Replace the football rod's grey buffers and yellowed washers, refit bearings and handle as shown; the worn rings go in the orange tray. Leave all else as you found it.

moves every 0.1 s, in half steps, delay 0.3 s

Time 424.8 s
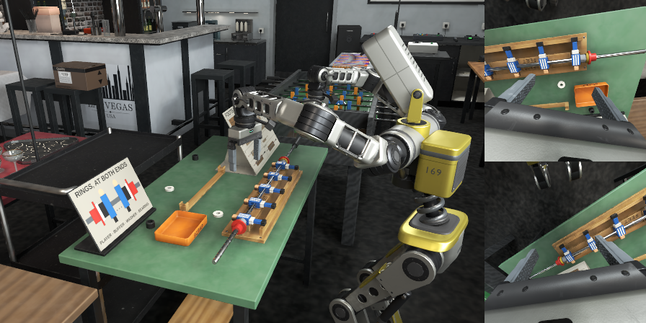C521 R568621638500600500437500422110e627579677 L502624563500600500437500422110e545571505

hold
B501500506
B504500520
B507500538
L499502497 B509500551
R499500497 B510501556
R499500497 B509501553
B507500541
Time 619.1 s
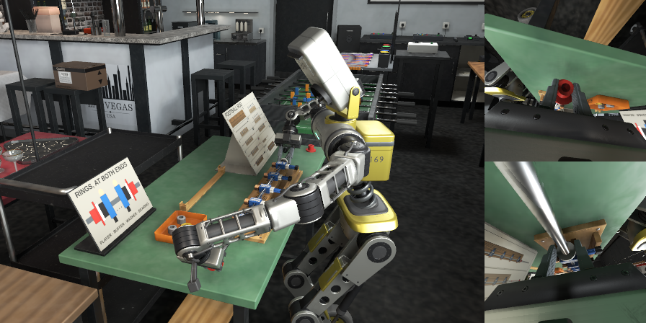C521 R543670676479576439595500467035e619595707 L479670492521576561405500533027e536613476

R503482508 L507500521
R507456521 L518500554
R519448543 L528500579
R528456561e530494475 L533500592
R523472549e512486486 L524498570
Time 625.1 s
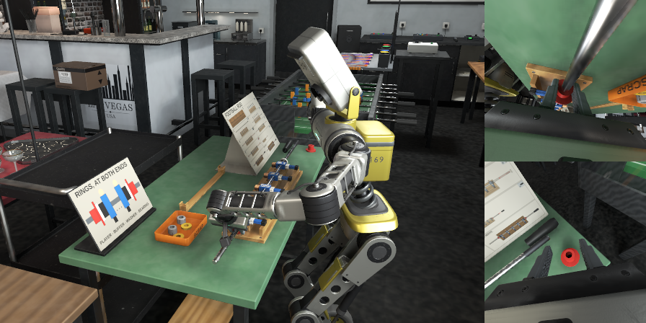C521 R582661742450565558575500566053e579560703 L496670539521577561405500533027e545610470

hold
hold
hold
hold
hold
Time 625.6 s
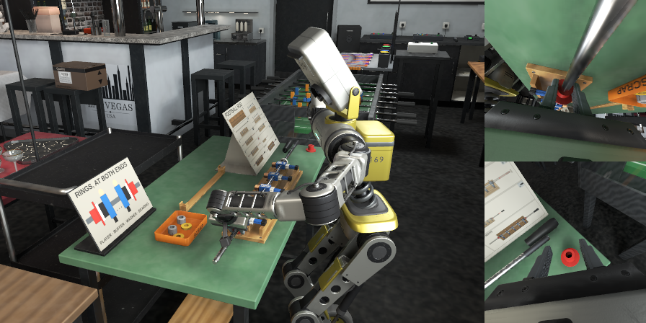C521 R582661742450565558575500566053e579560703 L496670539521577561405500533027e545610470

hold
hold
hold
hold
hold
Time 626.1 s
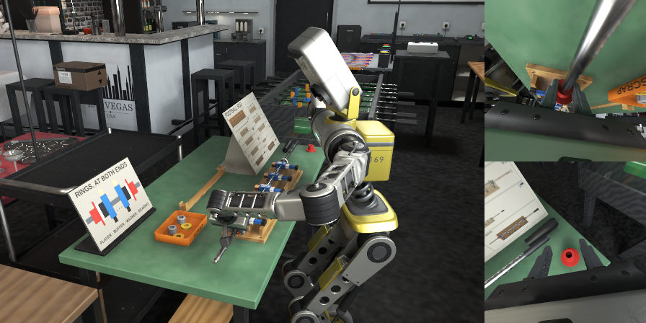C521 R582661742450565558575500566053e579560703 L496670539521577561405500533027e545610470

hold
hold
hold
hold
hold
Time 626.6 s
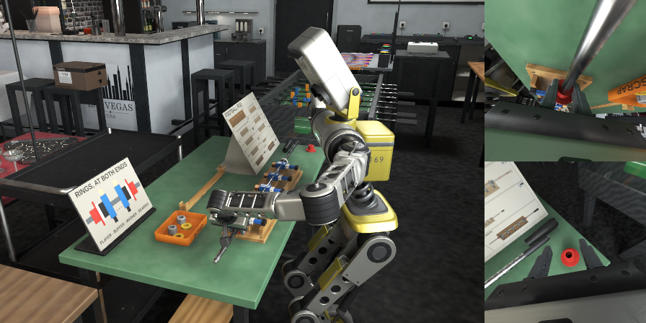C521 R582661742450565558575500566053e579560703 L496670539521577561405500533027e545610470

hold
hold
hold
hold
hold
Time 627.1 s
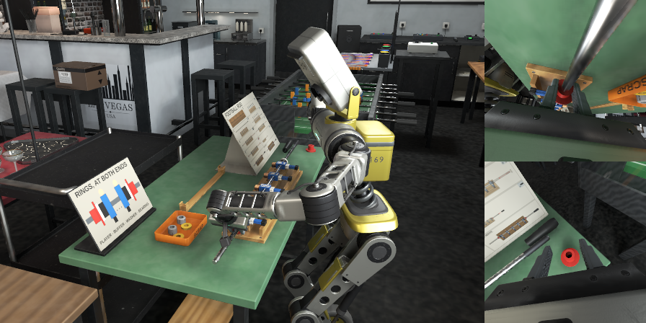C521 R582661742450565558575500566053e579560703 L496670539521577561405500533027e545610470

hold
hold
hold
hold
hold
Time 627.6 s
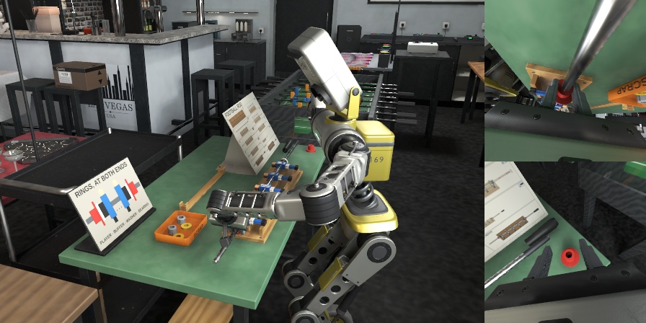C521 R582661742450565558575500566053e579560703 L496670539521577561405500533027e545610470

hold
hold
hold
hold
hold
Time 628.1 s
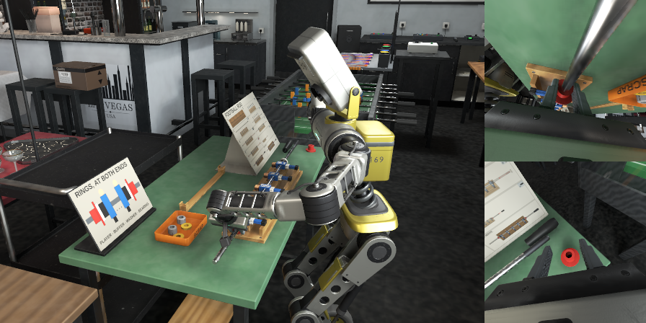C521 R582661742450565558575500566053e579560703 L496670539521577561405500533027e545610470

hold
hold
hold
hold
hold
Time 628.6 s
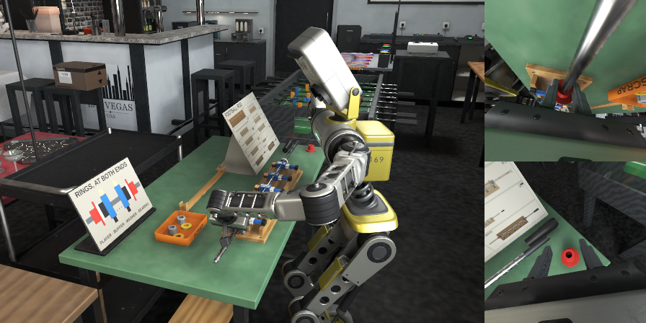C521 R582661742450565558575500566053e579560703 L496670539521577561405500533027e545610470

hold
hold
hold
hold
hold
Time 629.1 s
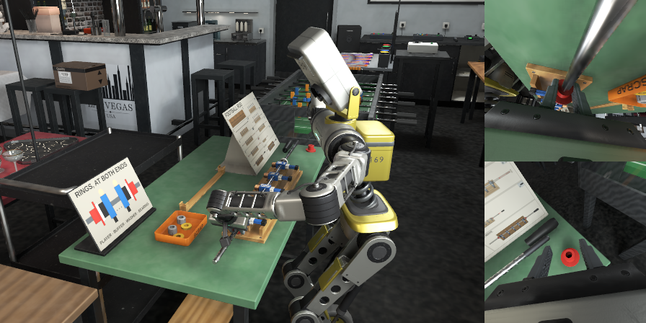C521 R582661742450565558575500566053e579560703 L496670539521577561405500533027e545610470

hold
hold
hold
hold
L499500502500500500514
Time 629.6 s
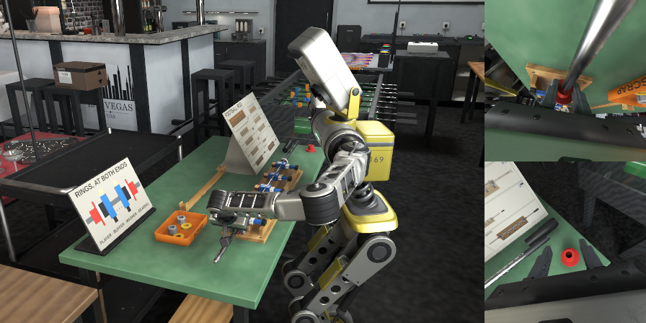C521 R582661742450565558575500566053e579560703 L496670539521577561405500533027e545610470

hold
L500502500
hold
R499512502500500500492e489514513 L499488493500500500520
R496534504e481540533 L493460479
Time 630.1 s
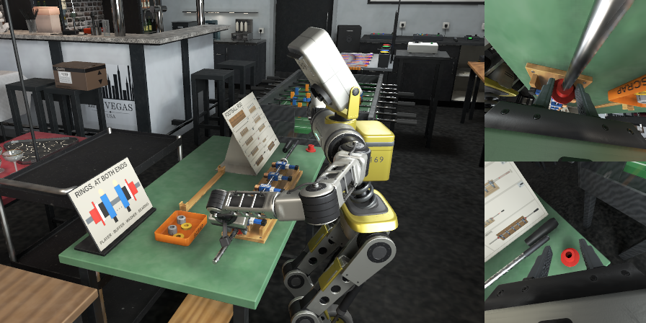C521 R582661742450565558575500566053e579560703 L496670539521577561406500533041e545610471

R495552506e492550538 L487430462
R498554504 L489408445
R499544502 L493402437
R500534500 L494410439
R500524500 L496430449
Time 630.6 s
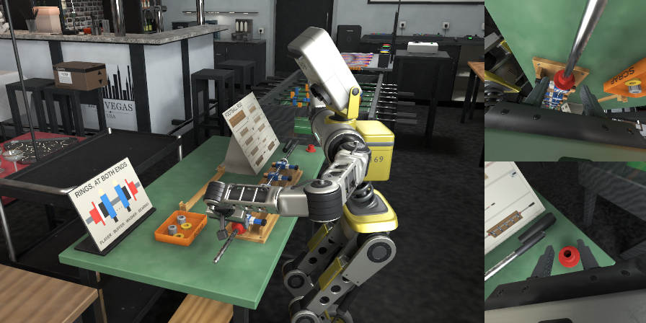C521 R581670743450565557575500566045e577570710 L494656531521577561405500533061e548607469

L498452463
R500502500500500500460 L497472479
R500500500500500500460
R500500500500500500460 L500498500
hold
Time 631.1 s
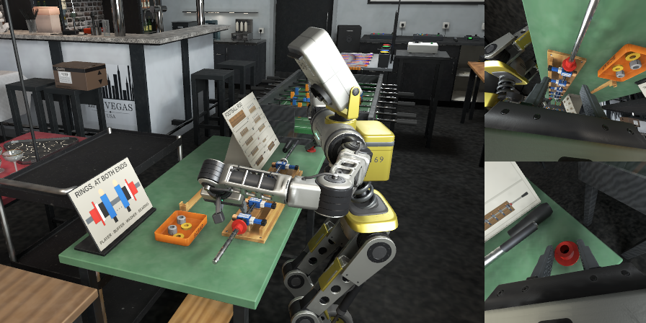C521 R581675743450564558575500566039e578575713 L493639519521577561405500532061e551603468

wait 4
R499472502496500498500
R496446503490504497500
R495452502471514495500
R495470502451524491500
R496476504445528490500
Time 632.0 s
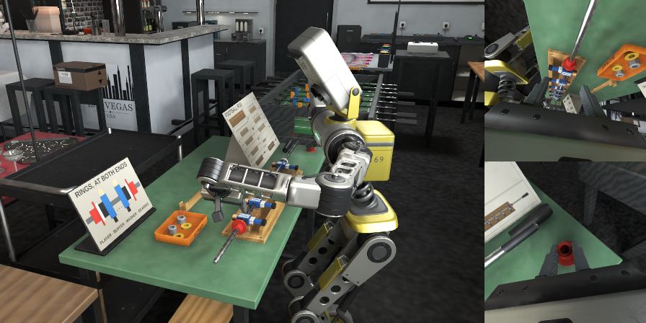C521 R581671743451566557576501565026e576568709 L493639519521577561406500533061e551603468

R496476507447528489500e432478466
R494480508447528489500e409512486
R492484507445530489500e411534500
R488486505443530490500e434544512
R486490506441532489500e455552523
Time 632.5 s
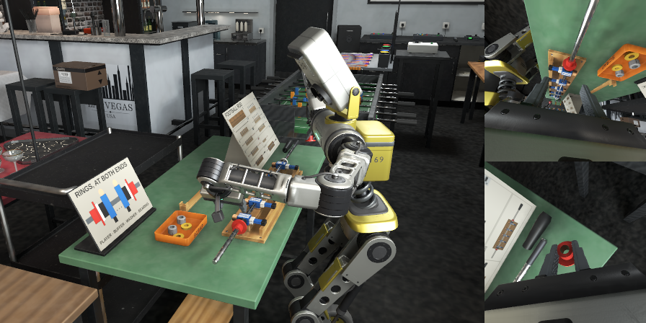C521 R580663744467589531589518542026e558559699 L493639519521577561405500533061e551603468

R482496509439532488500e480556532
R479498512441532489500e504558542
R479500510441532489500 L500500500
R479500510441532489500
R479500512447528489500
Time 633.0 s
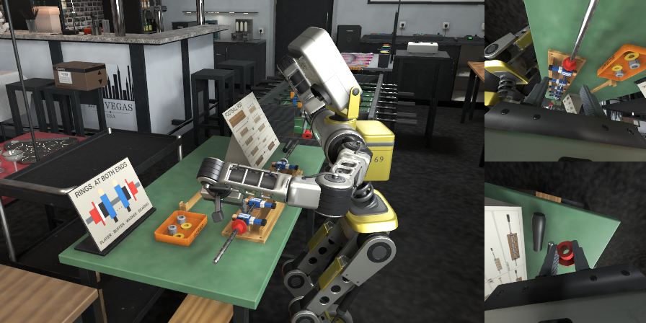C521 R576660747481597485598520504026e548573706 L493639519521577561405500533061e551603468

R479496512455524491500
R482494509465520494500
R488494505475514497500
R492496503486508497500
R497498501
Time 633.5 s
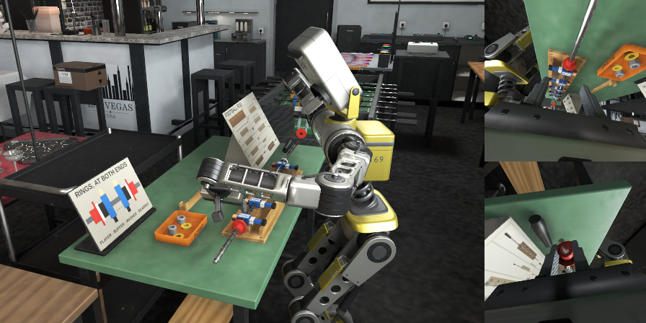C521 R570659750481581445596504472026e559590717 L493639519521577561405500533061e551603468

hold
hold
R500504500
R499524502
R499544502
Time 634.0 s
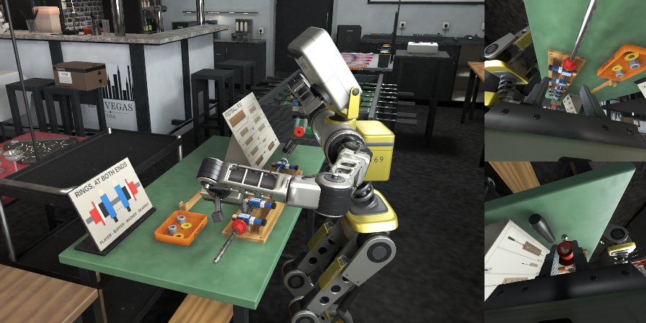C521 R569659750480576439594499467026e561593718 L493639519521577561405500533061e551603468

R498552499
R497544496
R496526489
R495510484
R494500481
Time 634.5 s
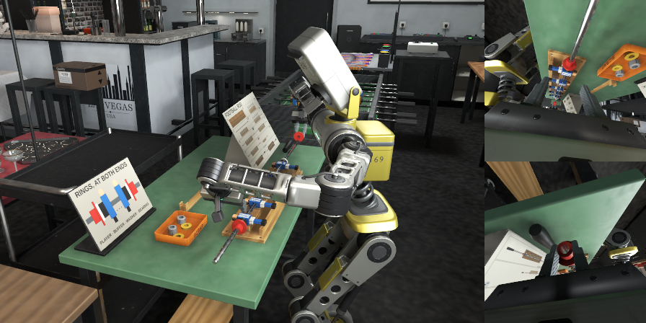C521 R569668750480576439595499467026e564598720 L493639519521577561405500533061e551603468

R495498484
R496498489
hold
R500500500
hold
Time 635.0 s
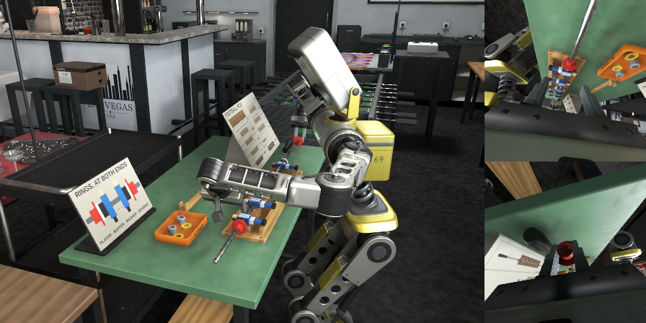C521 R567670746479576439595499467026e561594718 L493639519521577561405500533061e551603468

hold
hold
hold
hold
R490500471
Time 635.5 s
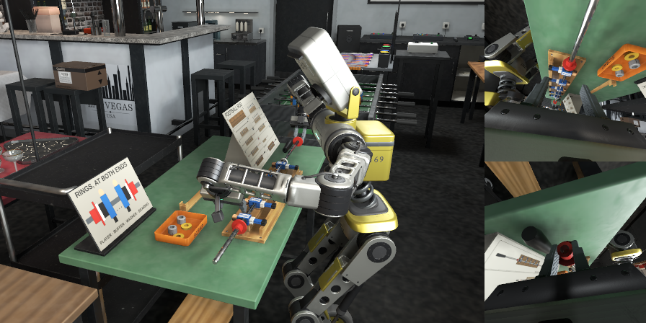C521 R567670746480576439595499467026e561594718 L493639519521577561406500533061e551603468

R479500438
R470498416
R468500406e446444460
R467500404e450450457
R466498403e458452455
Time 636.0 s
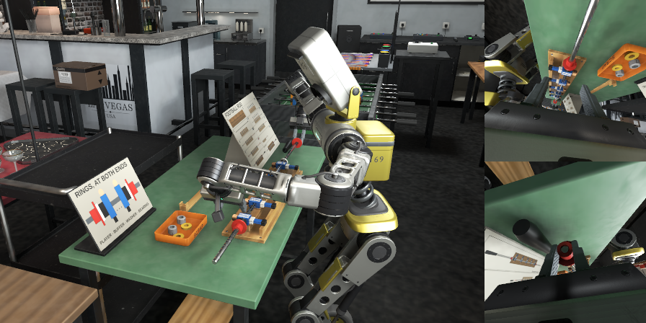C521 R564670737479576439594499467026e554585714 L493639519521577561405500533061e551603468

R465498400e464456455
R466500401e469458455
R466500403e473462455
R467498404e489458459
R468498406e519450471
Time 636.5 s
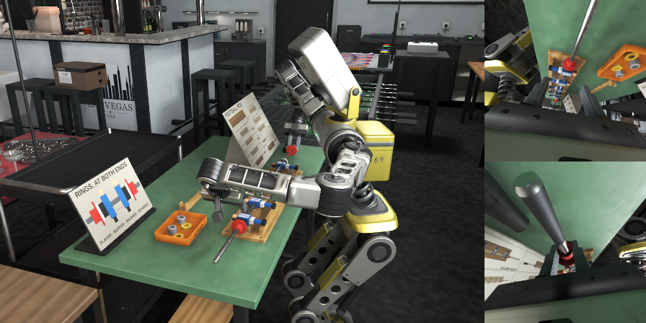C521 R555670710479577439595499467026e542572701 L493639519521577561405500533061e551603468

R471500414e542450483
R479500438e543464494
R487498462e534480499
R491498478e523488503
R495500484e517492502
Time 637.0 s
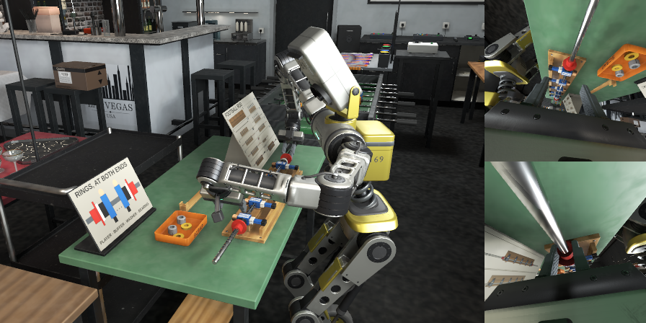C521 R546670685479576439595499467026e547560694 L493639519521577561406500533061e551603468

R496500489
hold
hold
hold
hold
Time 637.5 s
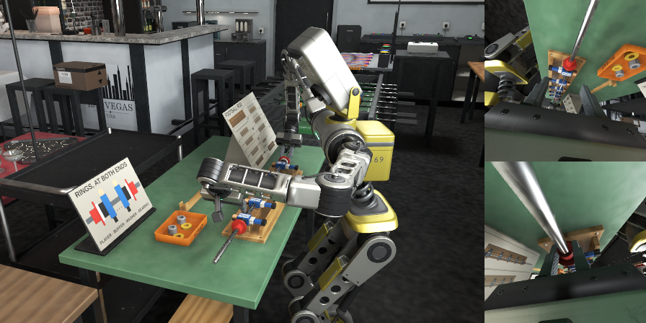C521 R545670680480577439595499467026e551558694 L493639519521577561406500533061e551603468

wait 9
R499500497499500502514
hold
R500500500
hold
R503488508e509490495
R505464521e527474486
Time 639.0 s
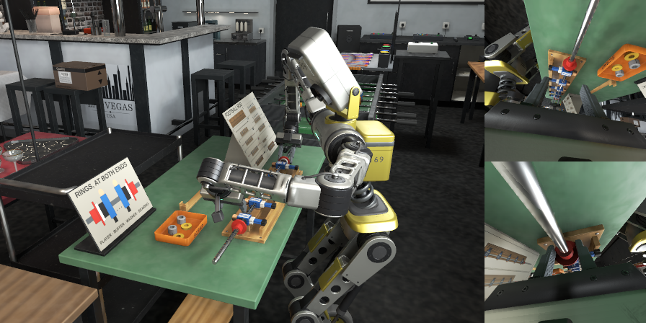C521 R545670680479576439595500467040e551558695 L493639519521577561405500533061e551603468

R509452536501500498500e538468481
R512456548504500497500e555472489
R510470556506500496512e554484500
R509488563508500497500
R509500576511500496500
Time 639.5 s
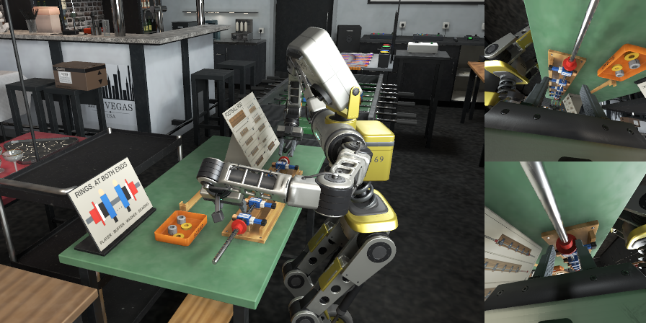C521 R546661687480577440595499467040e560552692 L493639519521577561406500533061e551603468

R513502596513500495500
R517504611516500495500
R517504618519502494500
R517502618521502493500e488528525
R516502617521500493500
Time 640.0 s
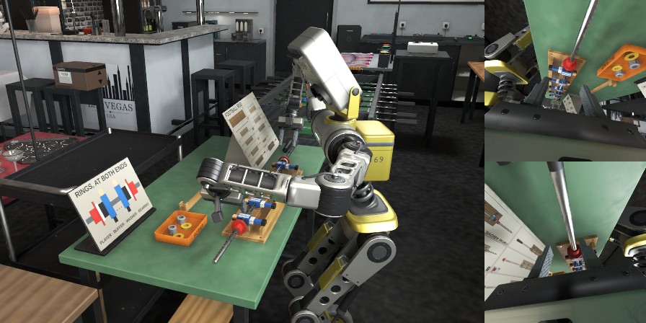C521 R550660711483584449594499467052e563555696 L493639519521577561405500533061e551603468

R514504607519500494500
R513504591513502495500
R509502572510500498500
R506502547507500499500
R505502527505500498500
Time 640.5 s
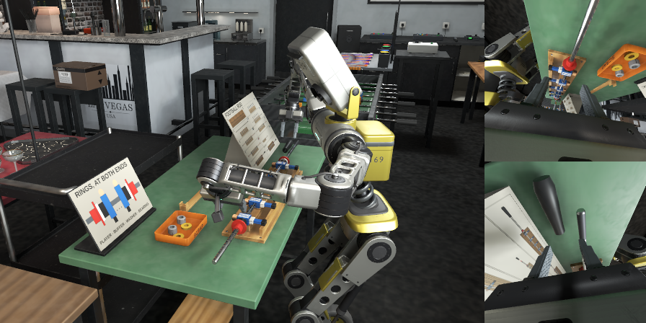C521 R554661740488593464594499466052e562564704 L493639519521577561405500533061e551603468

R501500512
hold
hold
hold
R503528508503500499500
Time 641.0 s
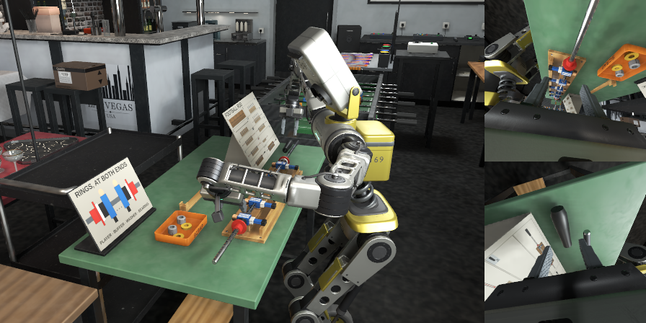C521 R555661748489594467594499466052e562567707 L493639519521577561405500533061e551603468

R505554516508502497500
R505564513
R504556506503500499500
R501546503e496528513
R500534500
R500518500
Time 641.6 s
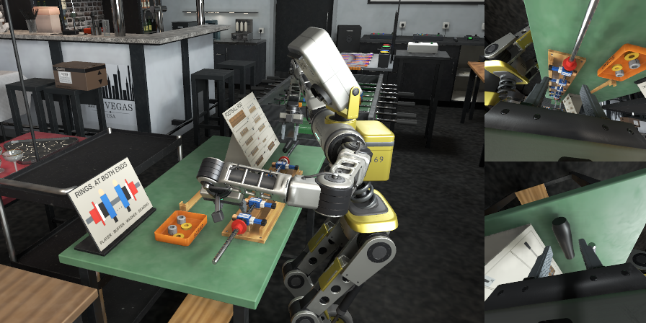C521 R556672750490595471594499466052e562574711 L493639519521577561406500533061e551603468

hold
R500500500
R500500500500500500460
R500500500500500500460
R500500500500500500466
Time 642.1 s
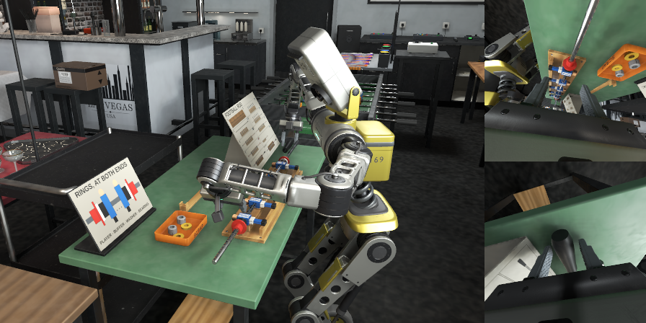C521 R556678750490595471594500466052e562577712 L493639519521577561405500533061e551603468

hold
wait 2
R501480503
R504462511
R513466538497500501500
R524480565495498502500
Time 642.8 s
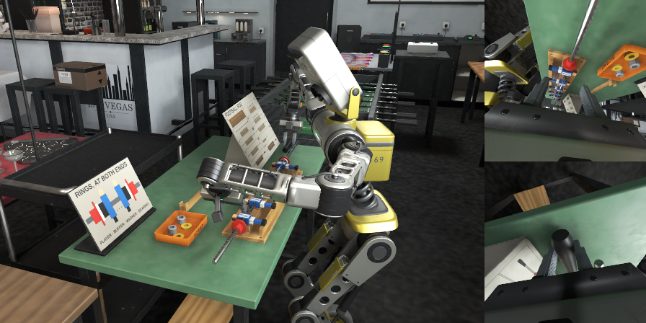C521 R556677750490595471594499466032e562576712 L493639519521577561406500533061e551603468

R535492573495498502500
R542496563497498501500
R550498529497498501500
R555498498
R545498486
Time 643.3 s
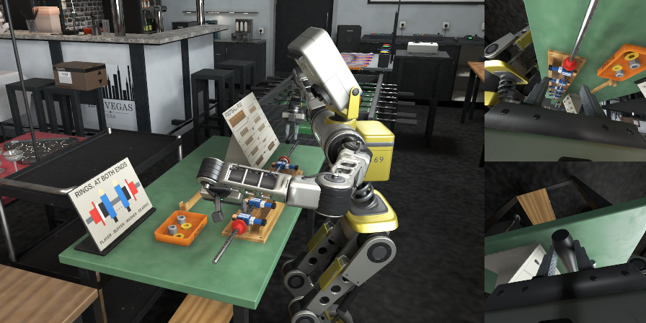C521 R562671764489594468594499467032e568588718 L493639519521577561406500533061e551603468

R530498488
R514500494
hold
hold
R497500492
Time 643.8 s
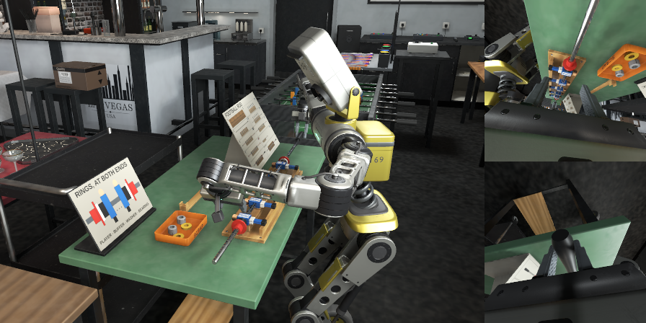C521 R573670764489594467595499468032e570587718 L493639519521577561405500533061e551603468

R495498484
R494498481
R495500484
R495500487
R495500487
